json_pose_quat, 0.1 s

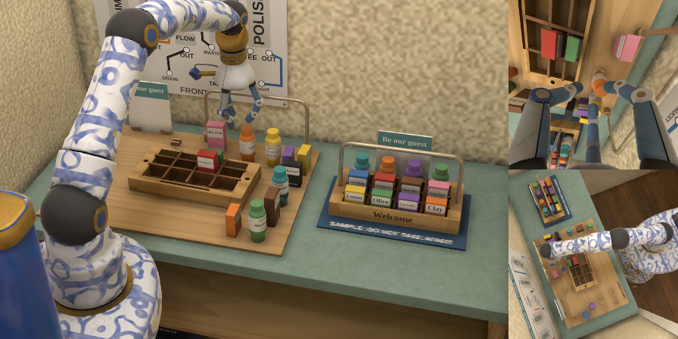R 619 -118 148, -1 -1 -100, 95 -30 0, 37, tips 0 -26 146, 23 13 147, -23 13 146. Base. Camera -830 -599 1091, 78 24 -58, 27 -96 -3
{"arm": {"position": [0.619, -0.118, 0.148], "rotation": [0.001, 0.806, 0.592, -0.005], "gripper": 0.037, "thumb": [0.000, -0.026, 0.146], "index": [0.023, 0.013, 0.147], "middle": [-0.023, 0.013, 0.146]}, "base": [0.000, 0.000, 0.000]}

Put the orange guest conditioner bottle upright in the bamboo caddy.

{"arm": {"position": [0.636, -0.129, 0.144], "rotation": [-0.001, 0.730, 0.683, -0.001], "index": [0.023, 0.013, 0.146]}}
